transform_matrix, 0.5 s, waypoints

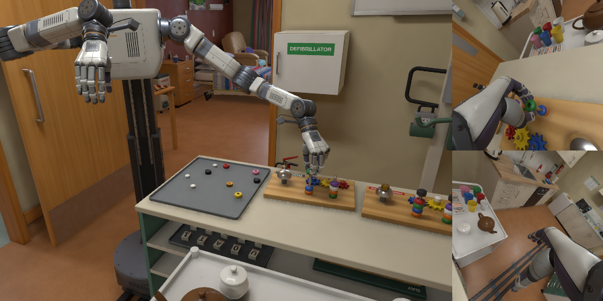R 625 21 447, 0 0 -100, 100 0 0, 96, tips 15 -12 123, 21 106 124, 4 106 125, -13 107 122, -28 104 102. L 526 659 119, 0 0 -100, -98 -20 0, 21, tips 15 -27 124, 24 -64 126, 7 -64 125, -10 -42 56, -22 -42 51. Base. Camera 1531 250 640, -92 10 -39, 12 99 -2
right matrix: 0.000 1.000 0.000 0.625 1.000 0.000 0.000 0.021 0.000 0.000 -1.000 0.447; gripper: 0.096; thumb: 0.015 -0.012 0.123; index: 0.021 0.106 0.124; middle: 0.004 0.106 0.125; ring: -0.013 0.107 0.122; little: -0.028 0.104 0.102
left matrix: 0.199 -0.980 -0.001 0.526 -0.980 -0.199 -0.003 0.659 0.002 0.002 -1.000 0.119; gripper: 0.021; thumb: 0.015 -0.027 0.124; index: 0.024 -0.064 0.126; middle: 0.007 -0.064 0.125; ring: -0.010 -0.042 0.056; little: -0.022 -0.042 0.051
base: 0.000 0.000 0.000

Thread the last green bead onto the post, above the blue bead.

right matrix: -0.001 1.000 0.000 0.625 1.000 0.001 0.000 0.020 0.000 0.000 -1.000 0.447
left matrix: 0.200 -0.980 -0.001 0.526 -0.980 -0.200 -0.003 0.659 0.002 0.002 -1.000 0.075; gripper: 0.007; thumb: 0.017 -0.039 0.121; index: 0.023 -0.057 0.124; middle: 0.007 -0.059 0.123; ring: -0.011 -0.042 0.056; little: -0.021 -0.041 0.052
